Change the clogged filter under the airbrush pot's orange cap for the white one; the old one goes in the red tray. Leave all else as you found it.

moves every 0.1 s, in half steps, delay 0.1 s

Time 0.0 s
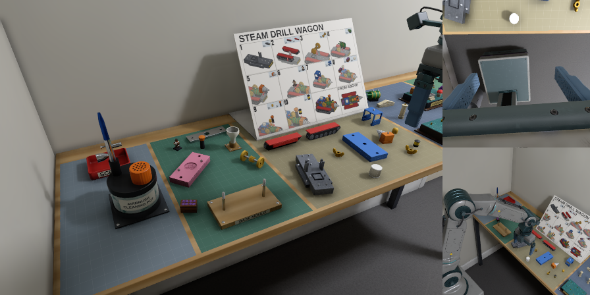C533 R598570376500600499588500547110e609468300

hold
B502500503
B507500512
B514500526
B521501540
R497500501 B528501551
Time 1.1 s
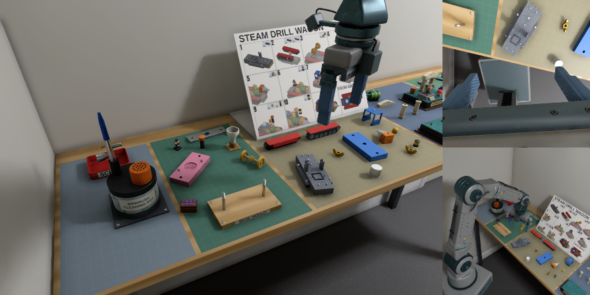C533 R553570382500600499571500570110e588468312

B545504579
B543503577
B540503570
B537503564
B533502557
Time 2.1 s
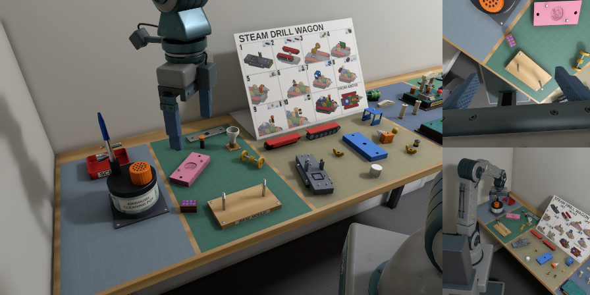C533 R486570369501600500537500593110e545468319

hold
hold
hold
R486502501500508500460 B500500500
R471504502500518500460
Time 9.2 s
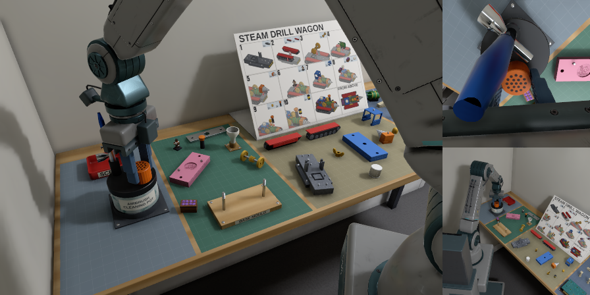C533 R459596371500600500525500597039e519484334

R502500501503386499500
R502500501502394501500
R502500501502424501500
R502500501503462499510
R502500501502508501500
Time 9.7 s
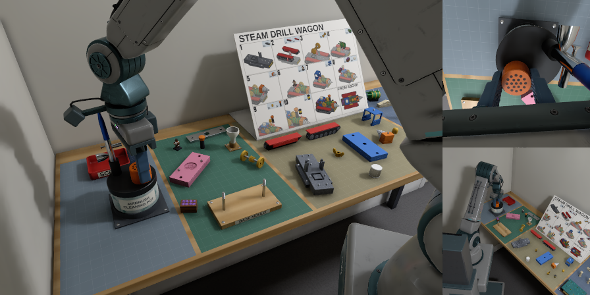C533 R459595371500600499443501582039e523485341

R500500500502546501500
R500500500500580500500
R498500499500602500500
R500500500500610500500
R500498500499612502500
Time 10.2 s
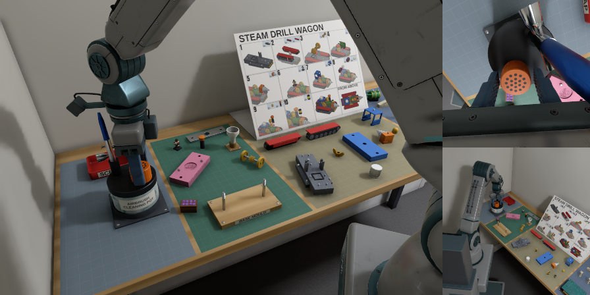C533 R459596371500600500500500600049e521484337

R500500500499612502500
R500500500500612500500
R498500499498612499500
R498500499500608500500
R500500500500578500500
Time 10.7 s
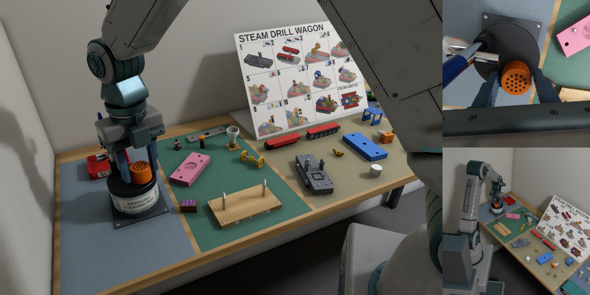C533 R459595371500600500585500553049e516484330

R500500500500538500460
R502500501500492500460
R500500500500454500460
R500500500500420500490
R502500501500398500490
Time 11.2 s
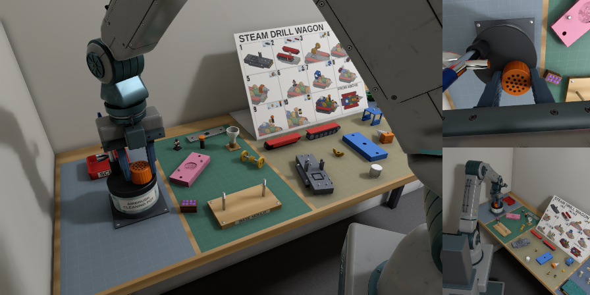C533 R459595371500600500587500549039e515484328

R502500501500388500490
R502500501500388500500
R502500501500388500500
R502500501503388499500
R502500501503386499500
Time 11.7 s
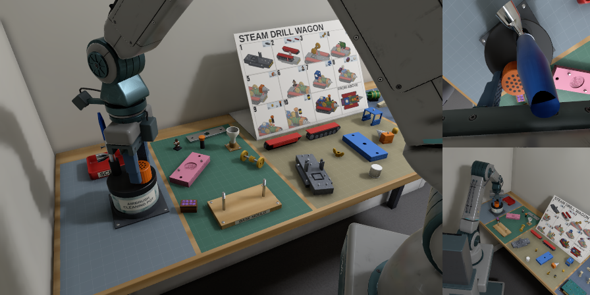C533 R459595371500600500505500600039e519484335

R502500501502392501500
R502500501502424501500
R502500501503458499500
R502500501503482499500
hold
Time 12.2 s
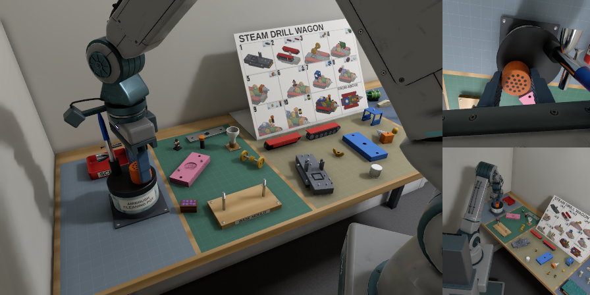C533 R459595371500600500440500580039e523485341

hold
R502500501502526501510
R502500501502554501500
R502500501500584500500
R498498499500602500500
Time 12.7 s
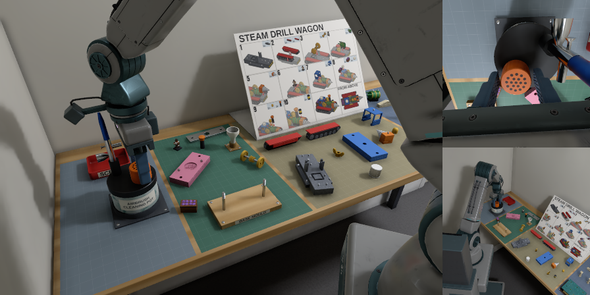C533 R459595371500600500461500592049e522484340

R498500499500612500500
R498500499499612502500
R500500500499612502500
R500500500500612500500
R500500500500614500500
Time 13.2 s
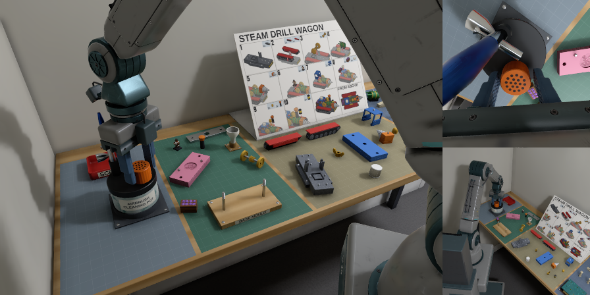C533 R459595371500600500557500582049e518484333

R500500500500608500500
R500500500500576500500
R500500500500538500460
R500500500500492500460
R500500500500454500460
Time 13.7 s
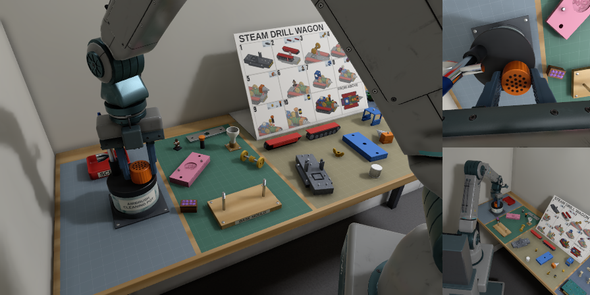C533 R459595371500600500596500530039e514484327

R500500500500420500500
R502498501500398500500
R502498501500388500500
R502500501501388498500
R502500501501388498500
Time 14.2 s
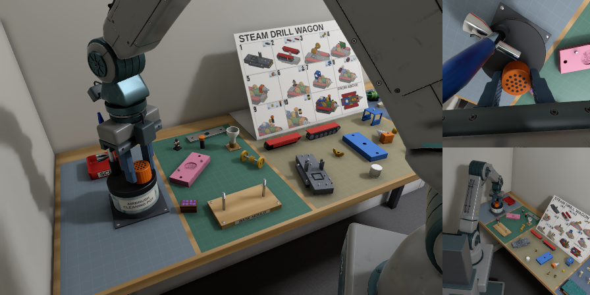C533 R459595371500600500544500590039e518484332

R502500501501388498500
R502500501503386499500
R502500501503392499500
R502500501502424501500
R502500501502462501510
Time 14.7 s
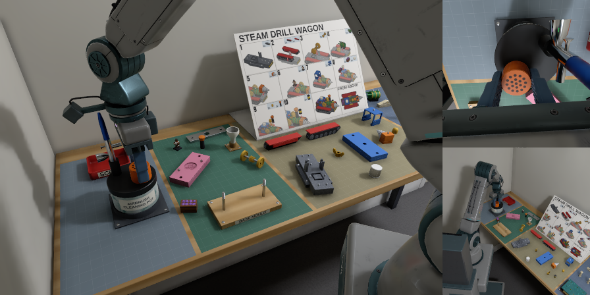C533 R459595371500600499449501586039e522484339

R502500501502508501500
R500498500502546501500
R498498499500580500500
R498500499500602500500
R500500500500610500500
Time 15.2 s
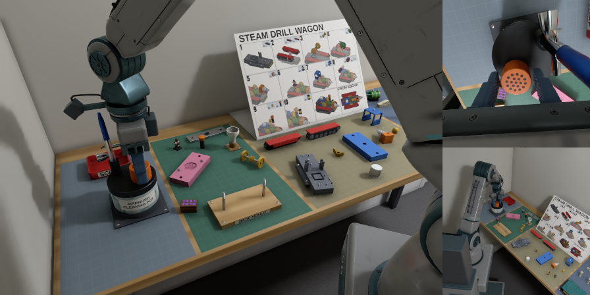C533 R459595371500600500479500598049e522484338

R500500500500612500500
R500500500499612502500
R500500500499612502500
R500500500500612500500
R500500500498608499500
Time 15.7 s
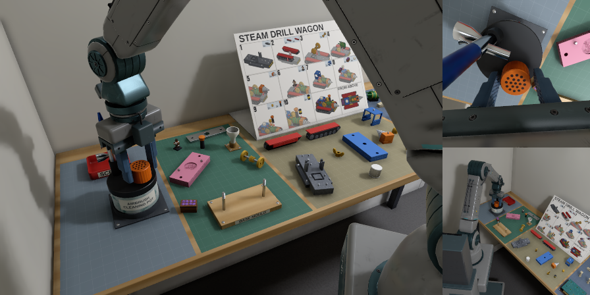C533 R459595371500600500573500569049e517484331

R498500499498578499500
R500500500500538500460
R500500500502492501460
R500500500500454500462
R500500500500420500500
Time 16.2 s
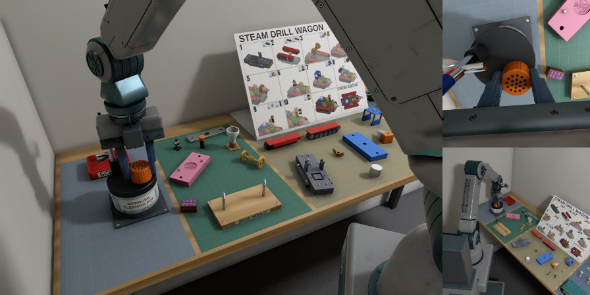C533 R459595371500600500593500537039e515484327

R502500501500398500500
R502500501500388500500
R502500501500388500500
R502500501500388500500
R502500501502388501500
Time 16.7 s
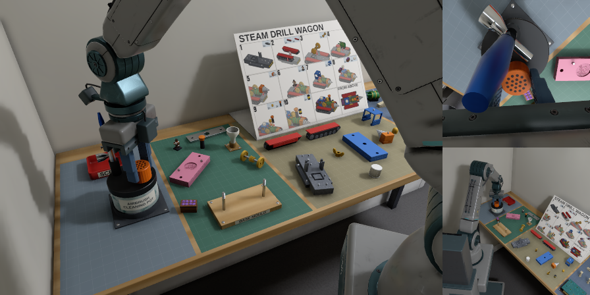C533 R459595371500600500525500597039e519484334

R502500501502386501500
R502500501502392501500
R502500501502424501500
R502500501502458501500
R502500501502482501500
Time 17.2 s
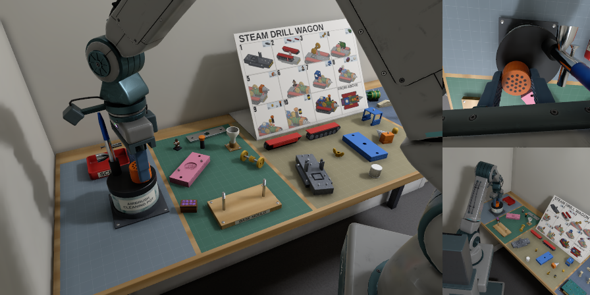C533 R459595371500600499443501582039e523484340

hold
hold
R502500501502526501510
R502500501502556501500
R500500500500584500500
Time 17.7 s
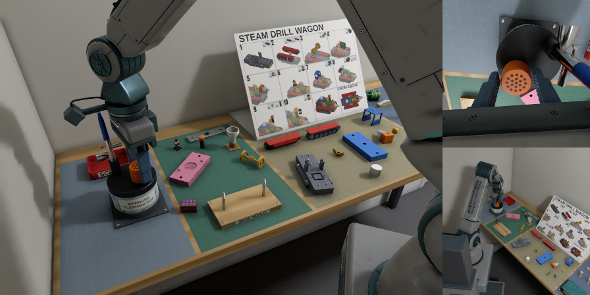C533 R459595371500600500449500586049e523484340

R498500499500602500500
R500500500500610500500
R500498500500612500500
R500500500500612500500
R500500500500612500500
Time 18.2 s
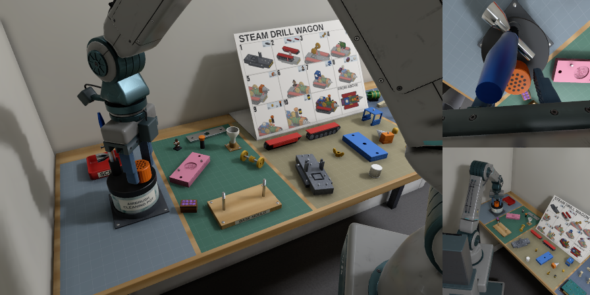C533 R459595371500600500539500592049e519484334

R500500500499612502500
R500500500499606502500
R500500500500576500500
R500500500500538500460
R500500500500494500460
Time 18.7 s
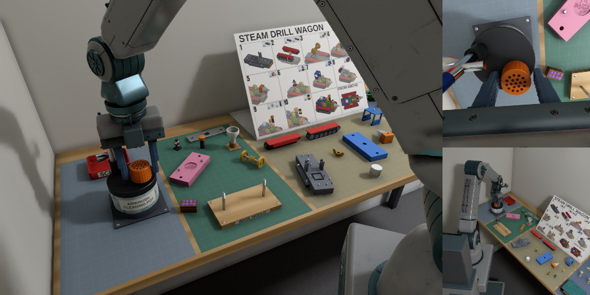C533 R459595371500600500595500531049e515484327

R500500500500454500460
R500500500500420500490
R500500500500398500490
R502500501501388498490
R502500501501388498500
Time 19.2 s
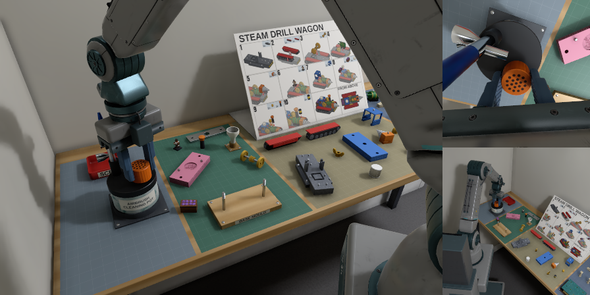C533 R459595371500600500561500579039e517484330

R502500501501388498500
R502500501501388498500
R502500501503386499500
R502500501502392501500
R502500501502424501500
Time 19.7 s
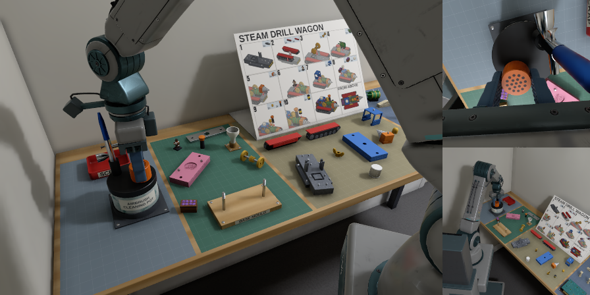C533 R459595371500600499464501593039e521484338

R502500501502462501510
R502500501502508501500
R502500501502546501500
R498500499500580500500
R498500499500602500500
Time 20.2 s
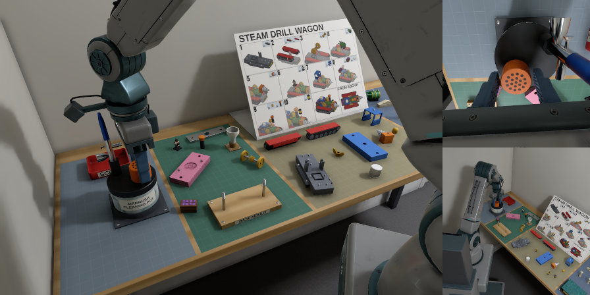C533 R459595371500600500461500592049e523484339

R498500499500612500500
R500498500500612500500
R500500500500612500500
R500500500500612500500
R500500500499612502500
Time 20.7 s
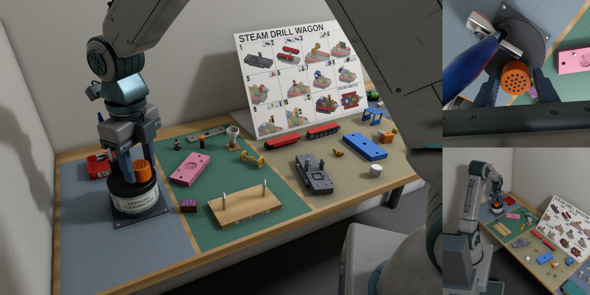C533 R459595371500600500557500582049e518484332

R500500500499606502500
R500500500500576500500
R500500500500540500460
R500500500500498500460
R502500501500464500460
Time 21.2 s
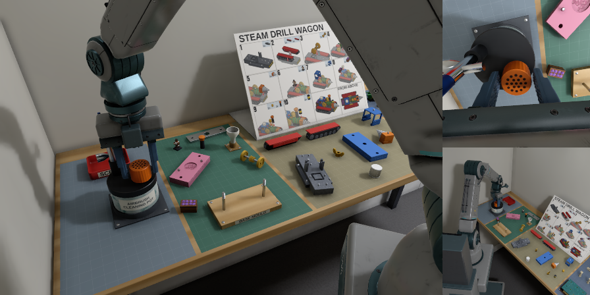C533 R459595371500600500596500529039e515484327

R500500500500434500490
R500498500500416500490
R500498500501408498490
R502498501501406498500
R502496501500406500500
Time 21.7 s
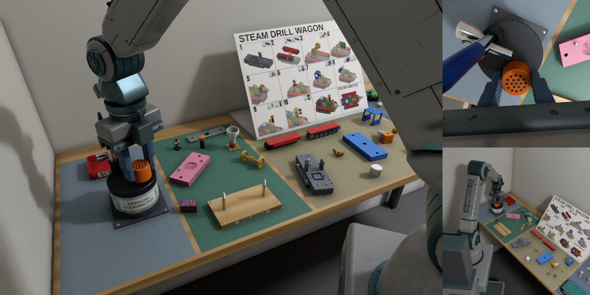C533 R459595371500600500557500582039e517484331

R502496501501408498500
R502494501503408499500
R502494501502412501500
R500494500500436500500
R500498500501466498500
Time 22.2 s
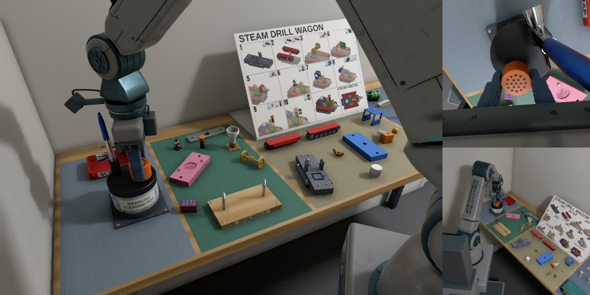C533 R459594371500600500479500598039e521483336

R500500500500486500500
R501500498500496500500
hold
hold
R500494500
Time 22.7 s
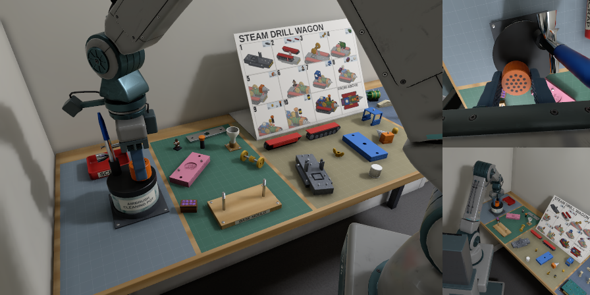C533 R459594371500600500470500595039e522483337

R500486500
R500478500
R501470498
R506468490
R514472476
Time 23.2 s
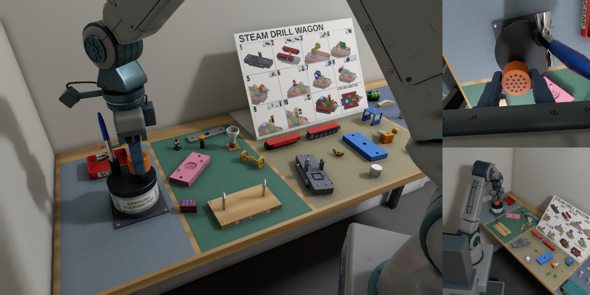C533 R459588371500600500470500595039e524482336

R521488459
R526506446
R529532441
R529556441
R524578449
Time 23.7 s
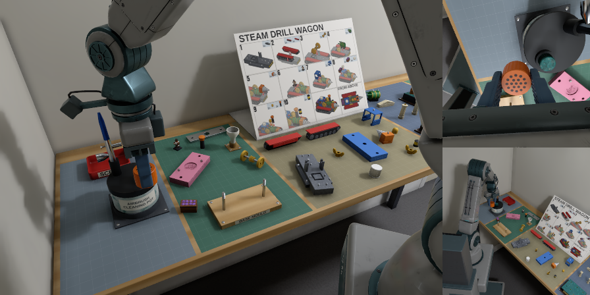C533 R465590358500600500470500595039e528477330

R520588461
R512582475
R508570486
R504554493
R501540498
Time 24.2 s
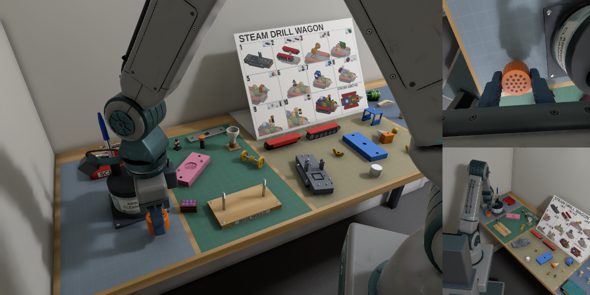C533 R469611350500600500470500595039e521482331

R500524500
R500512500500500500517
R500504500
hold
hold
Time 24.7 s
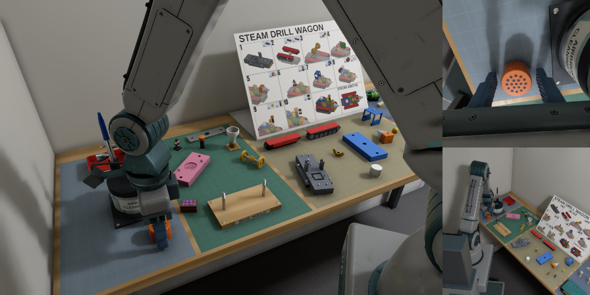C533 R469615350500600500470500595056e517485333

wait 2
R500488500
R500472500500500500488
R499452502
R497434505
R494412515
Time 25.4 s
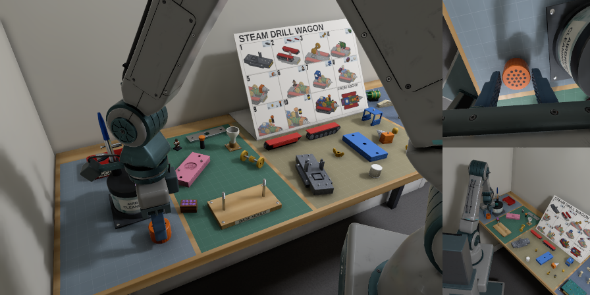C533 R469610350500600500470500595044e520482332

R489400528
R479412545
R470434561
R464464571
R464488571
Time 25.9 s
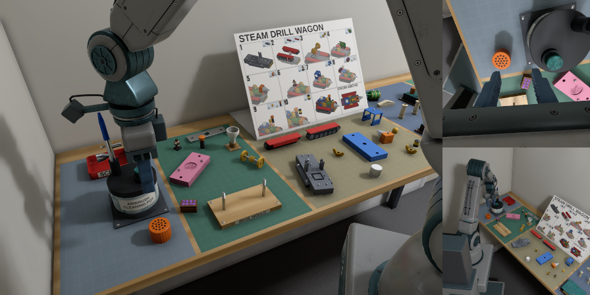C533 R465588360500600500470500595044e529477330

R473508551
R486518529
R496514511
hold
hold
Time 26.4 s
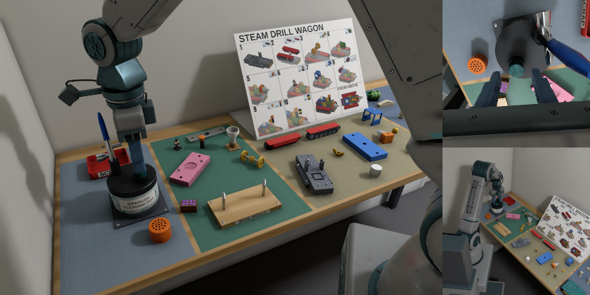C533 R459589371500600500470500595044e524482336

hold
R499508497
R498516499
R500524500
R500524500
R500520500
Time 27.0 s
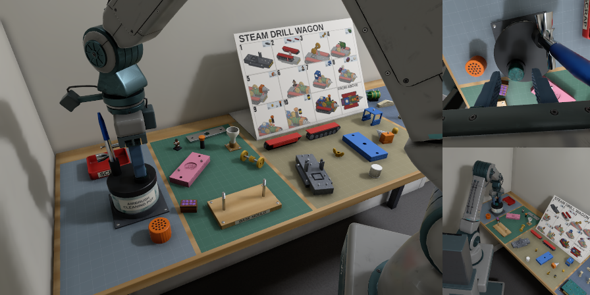C533 R459592371500600500470500595044e523483337

R500512500
R502506501
hold
R500500500
R500500500500500500460
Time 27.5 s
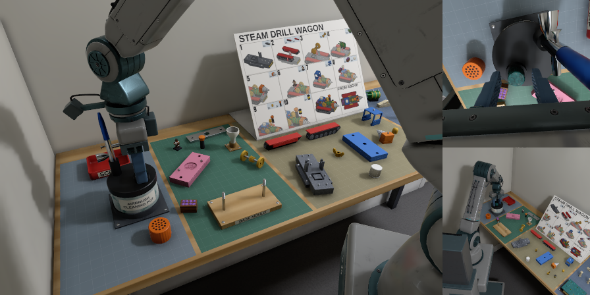C533 R459595371500600500470500595044e521484338

R500500500500500500460
R500500500500500500460
R500500500500500500490
R500500500500500500490
R500500500500500500490
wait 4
R500494500
R500486500
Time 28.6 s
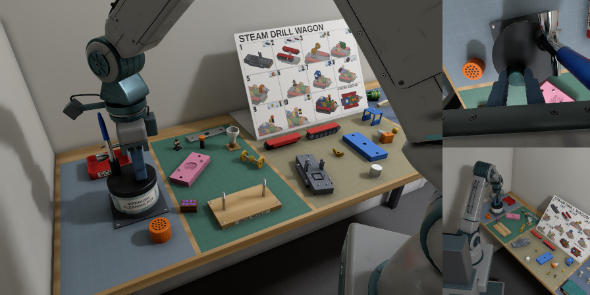C533 R459595371500600500470500595022e521484338

R500476500
R503470502
R510472515
R521478532
R533488558
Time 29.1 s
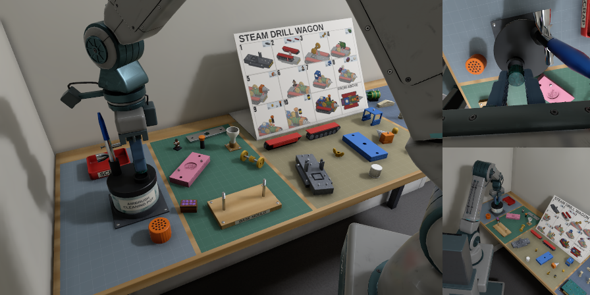C533 R460589372500600500470500595022e524482337

R541496581
R532504597
R514510600
R486518593
R460524578
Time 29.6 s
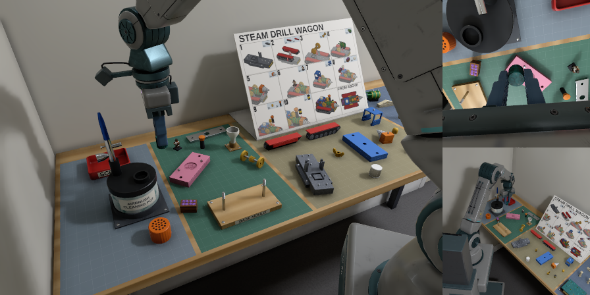C533 R467588393500600499470501595022e526485346

R431530560
R412532544
R399534528
R396534517
R400534505
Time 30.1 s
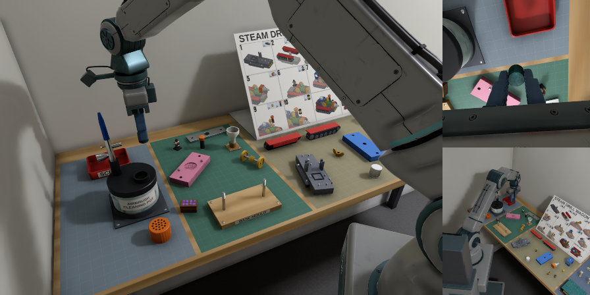C533 R449596408501600499470501595022e512504357

R411532498
R436528496
R461520496
R483510497
hold
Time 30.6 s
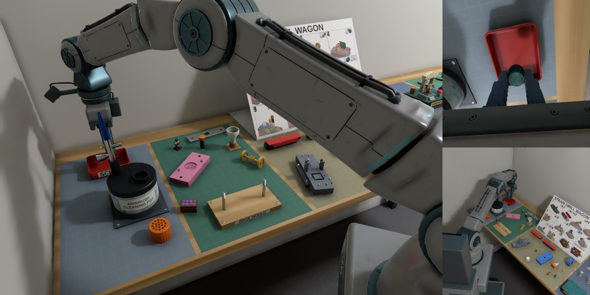C533 R429604408501600500470500595022e499524359

hold
hold
R499512502
R499526502
R500538500
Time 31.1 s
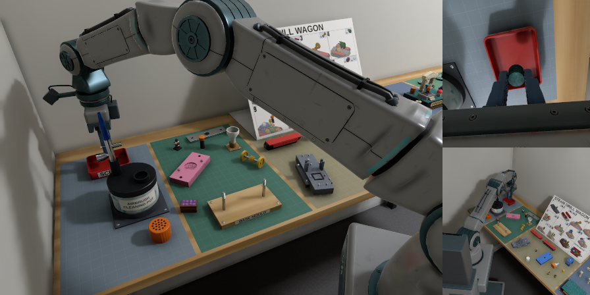C533 R429606408500600500470500595022e498526359

R503538499
R500528500
R500514500500500500514
R500506500
hold
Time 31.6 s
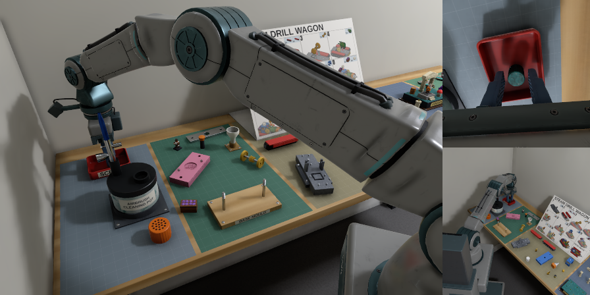C533 R429613408500600500470500595036e497529360

hold
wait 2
R500486500
R503474499500500500508
R520462498
R540458495
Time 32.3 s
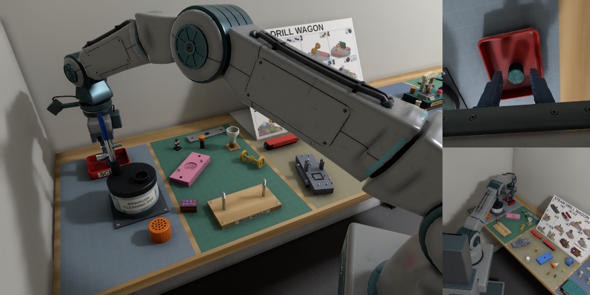C533 R429610408500600500470500595045e498528359

R569456496
R594460494
R607464490
R613470488
R614478489
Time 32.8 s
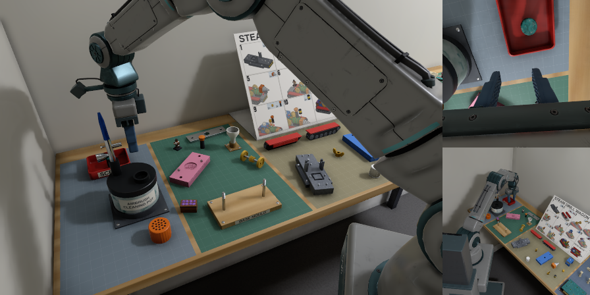C533 R448600406500600500470500595044e511505357

R616484490
R614486489
R614488489
R614492489
R616494490
